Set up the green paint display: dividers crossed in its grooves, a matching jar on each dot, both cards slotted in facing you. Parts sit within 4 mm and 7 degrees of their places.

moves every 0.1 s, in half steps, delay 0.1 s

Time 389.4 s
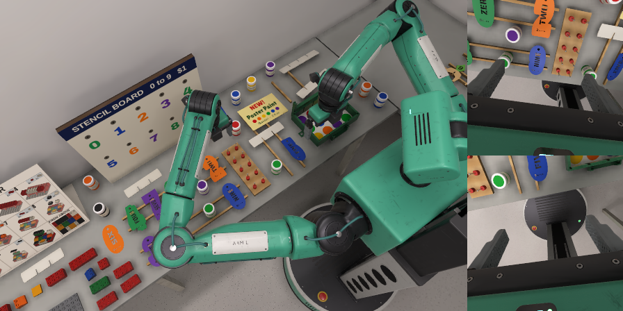C563 R555732391500600500584500555110e616690460 L469736381501600500583499555110e449703293

R509518542499518502500
R512528567497528500500
R511534581497536500500
R512538587499538502500
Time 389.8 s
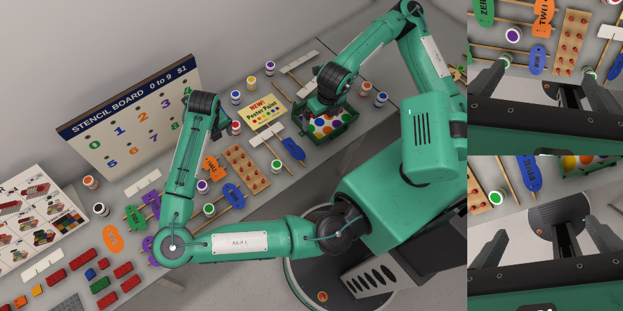C563 R557738404500600499593501538110e626695465 L469736381501600500583499555110e449703293

R512538587499538502460
R512536587499538502460
R511536588500538500460e559526515
R511538588500538500471e556524512
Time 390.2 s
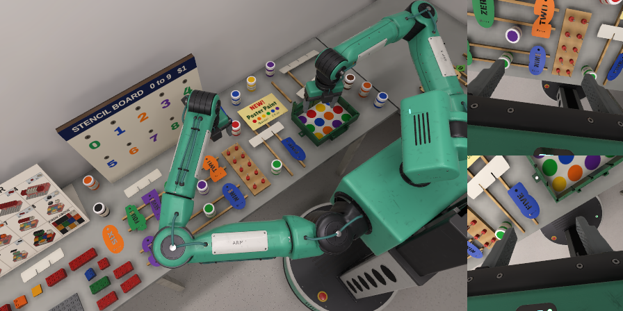C563 R559746423499600498599502511066e640702469 L469736381501600500583499555110e449704293

R512538587497538500500e553526510
R511538588497538500500
R511538588499538502500
R511538588499538502500
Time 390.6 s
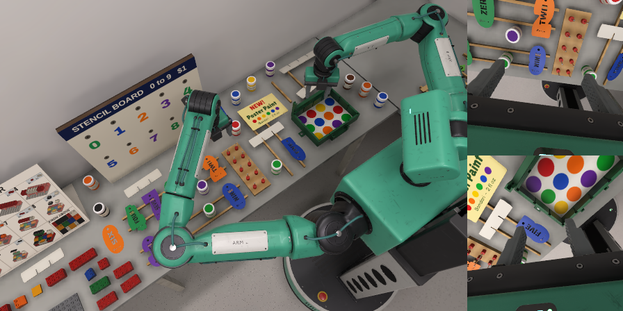C563 R560755441498600496598502483056e650707471 L469736381501600500583499555110e449703293

R511536588499538502500
R512536587499538502500
R511538588500538500500
R509538587500538500500
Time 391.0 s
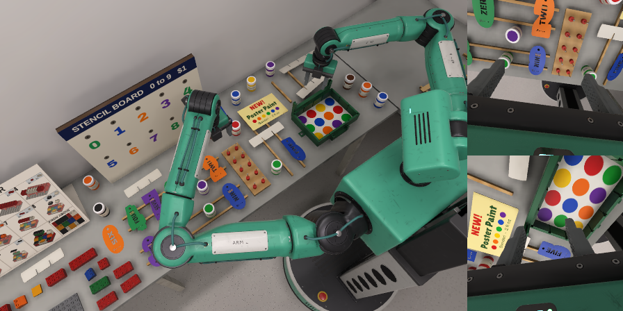C563 R562763460496600495590502456056e657713471 L469736381501600500583499555110e449703293

R511540588499538502500
R512548584499536502500
R509558577499532502500e504524501
R507576553500524500500e499530502
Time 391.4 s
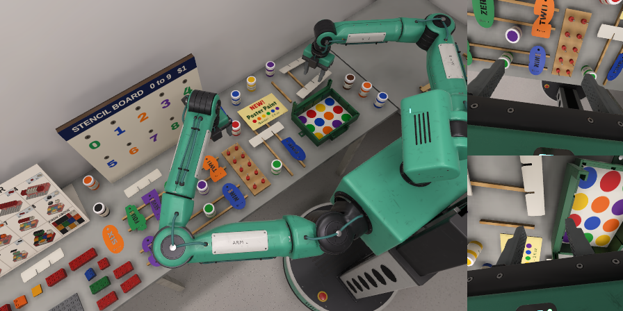C563 R564774479494600495575501434056e660718471 L469736381501600500583499555110e449703293

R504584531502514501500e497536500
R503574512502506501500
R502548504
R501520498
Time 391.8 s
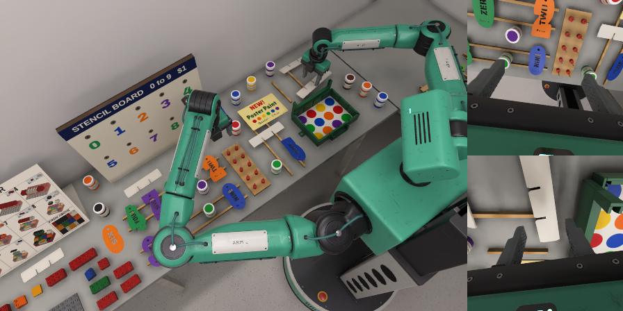C563 R564788483494600496570501429056e660724471 L469736381501600500583499555110e449703293

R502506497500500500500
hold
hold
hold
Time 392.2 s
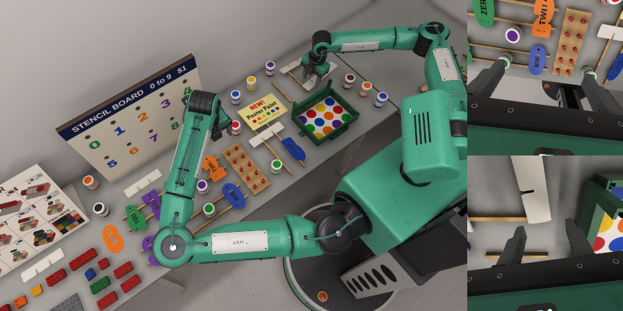C563 R564789483494600496570501429056e660725471 L469736381501600500583499555110e449703293

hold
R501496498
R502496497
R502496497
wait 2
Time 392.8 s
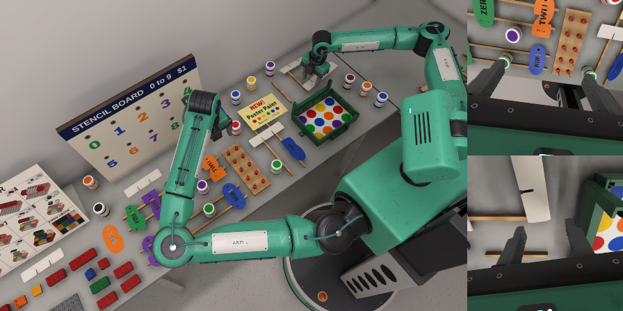C563 R565789483494600496570501429056e660725471 L469736381501600500583499555110e449703293

hold
R503480500
R505460504
R514454518
R525466534500502497500
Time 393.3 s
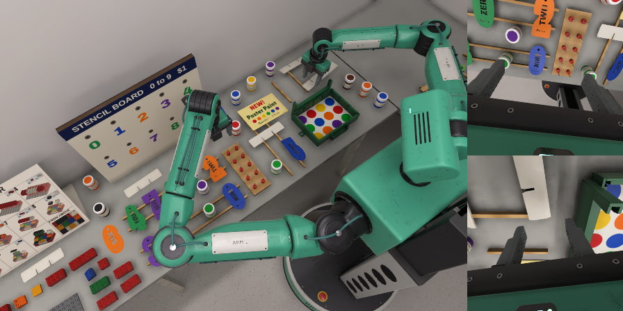C563 R565784483494600496571501429056e661722471 L469736381501600500583499555110e449703293

R531504541
R530540540500502497500
R524548531
R514528521501502498500
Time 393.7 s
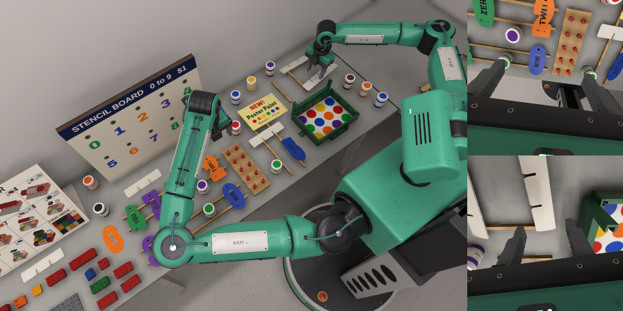C563 R571787492496600495569500428056e663724471 L469736381501600500583499555110e449703293

R510512507
R504502501
hold
hold
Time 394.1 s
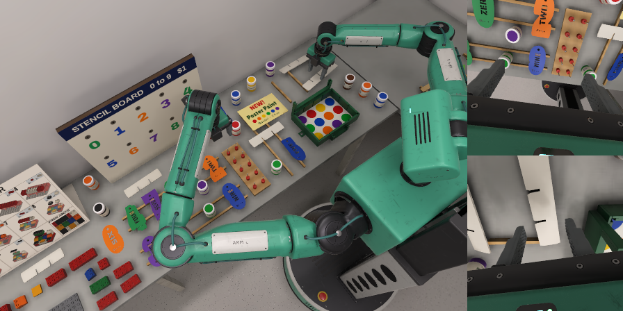C563 R572790494496600496569500428056e664725471 L469736381501600500583499555110e449703293

R501524498
R501548498502500501500
R501554498
R501538498
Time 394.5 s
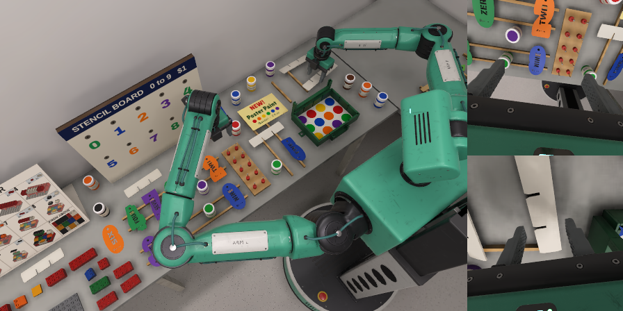C563 R572797494496600496569500428056e663728471 L469736381501600500583499555110e449703293

R501524498
R501512498500500500476
R501500498
hold
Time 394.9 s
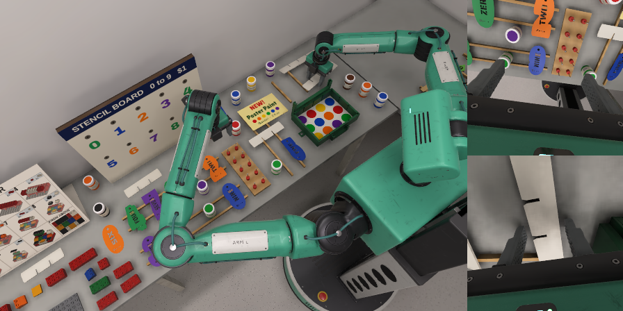C563 R572801494496600496569500428039e663730471 L469736381501600500583499555110e449703293

R501494498
R501492498 L506498502
R501470498e499480502 L519502522501506496500
R501442498502500501490 L536508545503514490500
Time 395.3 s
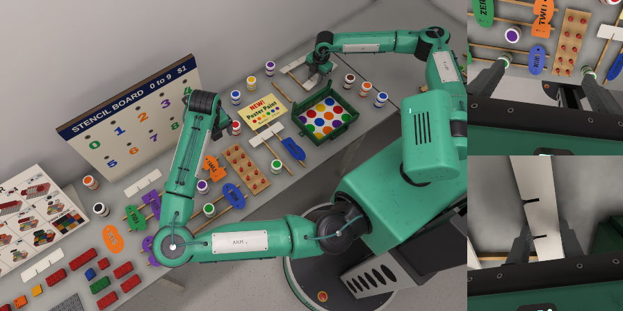C563 R572799493496600496569500428039e663728471 L470736383502600500584498554110e449703295

R498412496502500504500 L557512571504520485500
R491398488502496507500 L569516587504522481500
R473408472509490514500 L574516594506526479500e505498599
R458430456515484524500 L573518593506526479460e509502597
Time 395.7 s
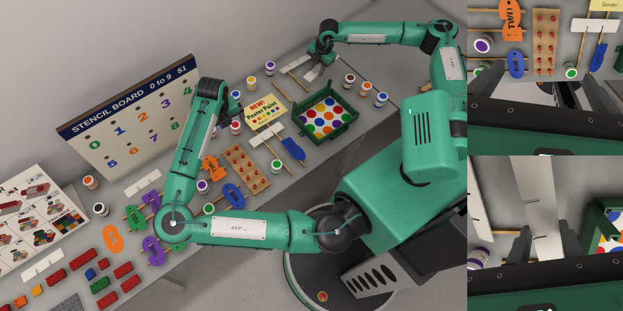C563 R569780491490599500571507430039e665721471 L483739400516599501591485539110e449703312

R452454444518480529500 L573516593506526479460e514508601
R451468443517480530500 L573516593506524479460e518514602
R449476444517480530500 L574516591504524481460e524518604
R448474443517480530500 L574518594506526479466e530522606
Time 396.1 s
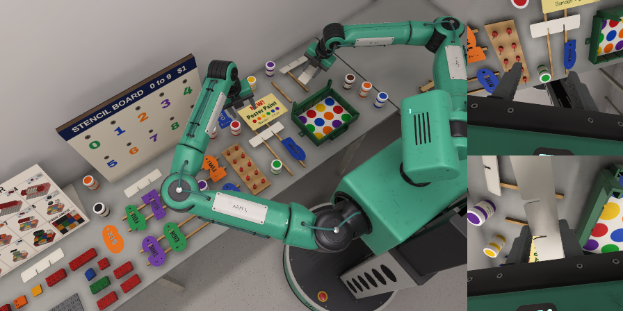C563 R558772479469594510576531443039e669720470 L498743420530595500593470522043e453705333

R449474441517480530500 L574516591506526479500
R450472440519480532500 L572516590506526479500
R450474440519480532500 L572516590506526479500
R449472441517480530500 L571516591506524479500e558530599
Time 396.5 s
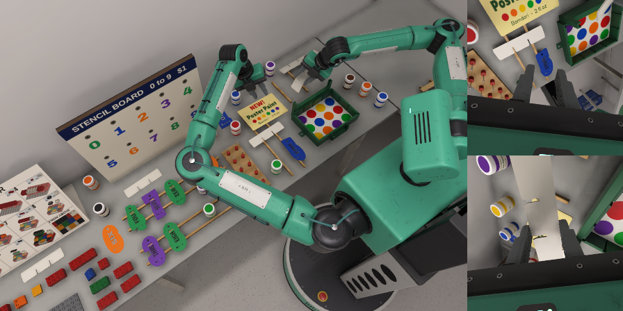C563 R547767467447583516574555460039e669722470 L513747440544589496590456503030e462711354

R450472440518480529500 L569516587504524481500e566528598
R453472439518480529500 L564514581506522482500e570526593
R451472438517480530500 L553510563504518485500e563520573
R453472442517482528500 L533506540503512490500
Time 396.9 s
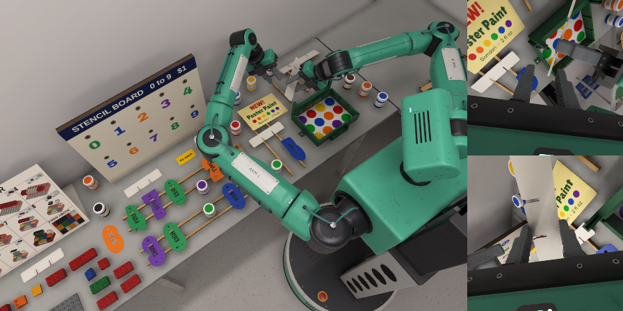C563 R537761455428568516564573479039e666726471 L527750457555583490582444488030e475716372

R464478455513486522500 L514502518
R476484469509490514500
R489492482504494508500
hold
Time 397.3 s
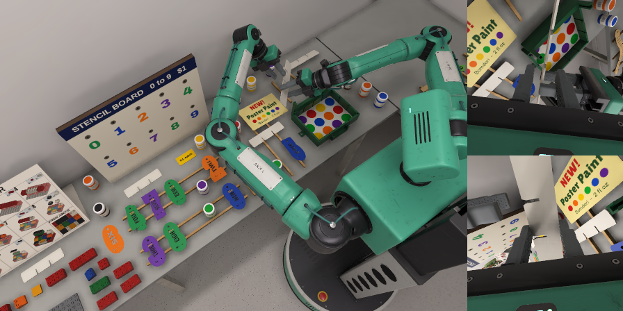C563 R531758448420558515557582489039e663730471 L529751460556582489580443485030e478717375

hold
hold
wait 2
R498500499
L496498495
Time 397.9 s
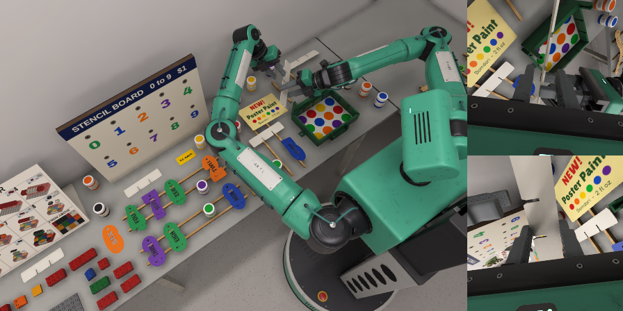C563 R531758448419557515556582489039e663730471 L529751460556582489581443485030e478717375

hold
hold
hold
L512512494500500500494
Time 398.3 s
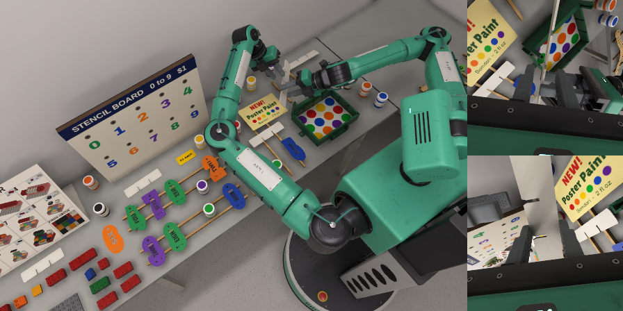C563 R531758449419557515556582489039e663730471 L528751460556582489581443485030e477717375

L523526490
L523532490
L519526492
L514518495
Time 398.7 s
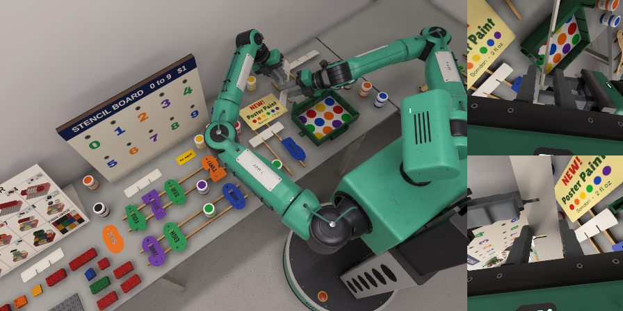C563 R531758449419557515556582489039e663730471 L531755458556582489581443485024e477720374

L508510496
hold
hold
L500496497500500500476
